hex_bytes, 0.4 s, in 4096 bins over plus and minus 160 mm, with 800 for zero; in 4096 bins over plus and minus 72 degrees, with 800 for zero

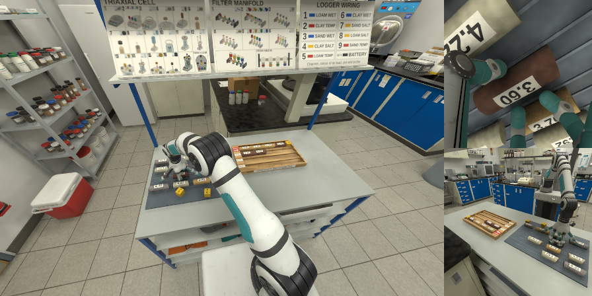R -260 761 585, -2 99 14, -18 -14 97, 50, tips 0 -33 146, 113 -37 129, 20 27 146, -19 27 147, -113 -36 129. Base. Camera 1663, 0 68 74, 100 0 0

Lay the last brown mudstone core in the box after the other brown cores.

7FF802850800800800B0F8007EC80D8098037F57F98058007FC80D80A8037F7800800800800
